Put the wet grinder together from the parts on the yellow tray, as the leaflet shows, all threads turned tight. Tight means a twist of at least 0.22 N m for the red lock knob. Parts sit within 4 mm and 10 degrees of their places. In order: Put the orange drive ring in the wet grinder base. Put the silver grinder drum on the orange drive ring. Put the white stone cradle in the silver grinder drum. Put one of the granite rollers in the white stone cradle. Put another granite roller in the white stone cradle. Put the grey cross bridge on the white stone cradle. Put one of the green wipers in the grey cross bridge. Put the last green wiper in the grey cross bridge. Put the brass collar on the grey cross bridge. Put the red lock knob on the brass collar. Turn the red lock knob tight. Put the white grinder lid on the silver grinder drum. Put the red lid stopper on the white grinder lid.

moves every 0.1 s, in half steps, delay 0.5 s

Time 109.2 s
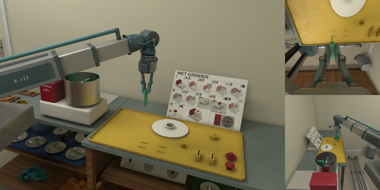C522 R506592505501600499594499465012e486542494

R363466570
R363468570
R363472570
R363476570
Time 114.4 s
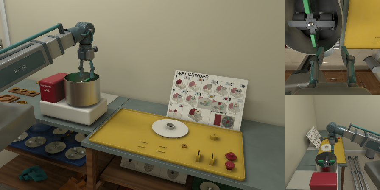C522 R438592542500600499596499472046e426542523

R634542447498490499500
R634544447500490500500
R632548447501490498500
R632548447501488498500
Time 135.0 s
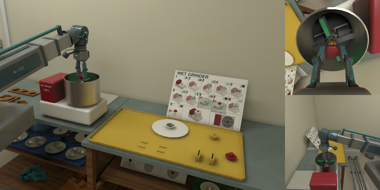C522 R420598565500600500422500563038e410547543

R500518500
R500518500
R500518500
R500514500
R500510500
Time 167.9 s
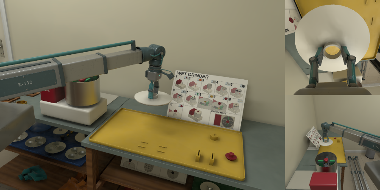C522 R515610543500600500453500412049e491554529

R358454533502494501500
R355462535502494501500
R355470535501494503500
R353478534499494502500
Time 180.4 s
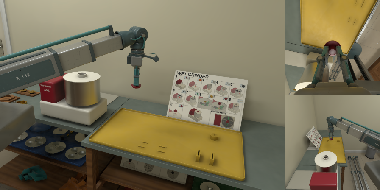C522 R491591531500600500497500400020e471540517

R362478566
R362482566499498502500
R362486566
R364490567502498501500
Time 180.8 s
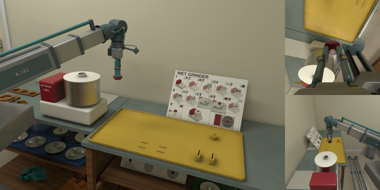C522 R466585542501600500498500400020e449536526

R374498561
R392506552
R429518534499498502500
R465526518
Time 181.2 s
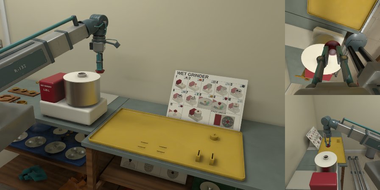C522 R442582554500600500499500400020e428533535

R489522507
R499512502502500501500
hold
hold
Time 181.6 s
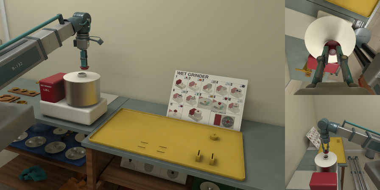C522 R422582564501600500500500400020e411534543

R500500500
R500502500
R500510500
R500520500
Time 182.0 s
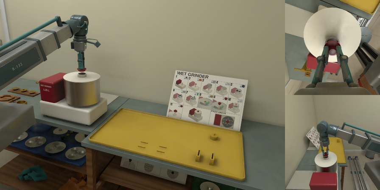C522 R421585565500600500500500400020e410536543

R500526500497500501500
R500528500
R500526500
R500524500
R500524500
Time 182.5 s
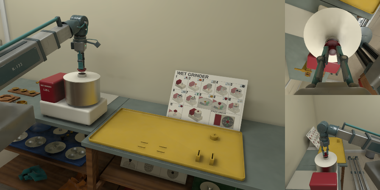C522 R421586565500600501500501400020e410537543

R500528500500500500500
R500526500
hold
hold
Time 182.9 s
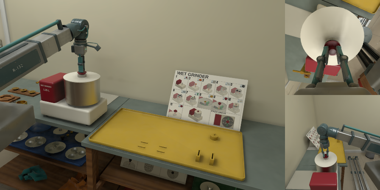C522 R421590565500600500500500400020e410540544

R500512500
R500506500500500500522
hold
R500504500
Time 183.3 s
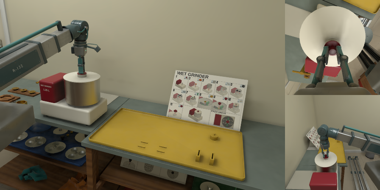C522 R421591565500600500500500400020e410542543

hold
hold
hold
hold
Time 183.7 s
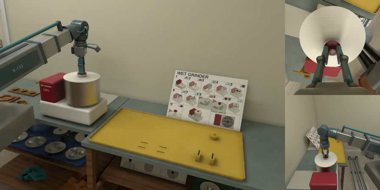C522 R421592565500600500500500400028e410542543

hold
R500490500
R501476498
R505452497
R514432496500500500540
R540424487500500500540
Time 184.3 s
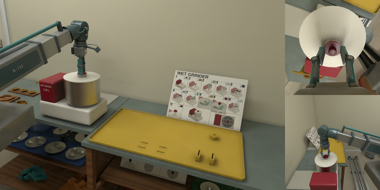C522 R421592565500600500500500400043e410542543

R566426477500500500540
R590438465500500500540
R599450464498500499540
R597462465498500499531
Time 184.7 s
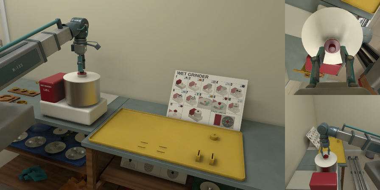C522 R422585564500600500500500400043e411536543

R587470470
R564478476
R543484484
R521492492
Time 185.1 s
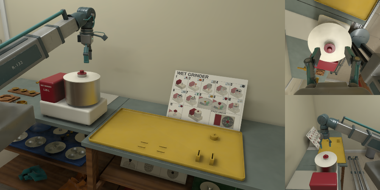C522 R435573559500600500500500400079e423526540

hold
hold
hold
hold
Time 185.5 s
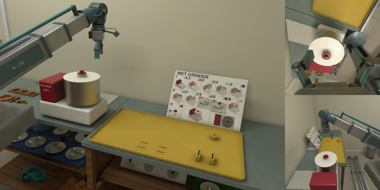C522 R447569555500600500500500400096e433522537

hold
hold
hold
hold
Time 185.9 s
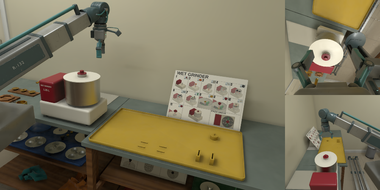C522 R449568554500600500500500400096e435521536

hold
hold
hold
hold
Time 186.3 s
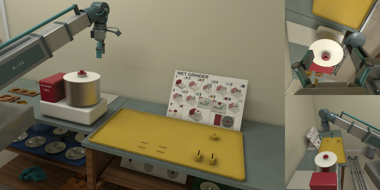C522 R449568554500600500500500400096e435521536

hold
hold
hold
hold
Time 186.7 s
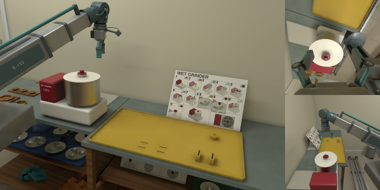C522 R449568554500600500500500400096e435521536

done
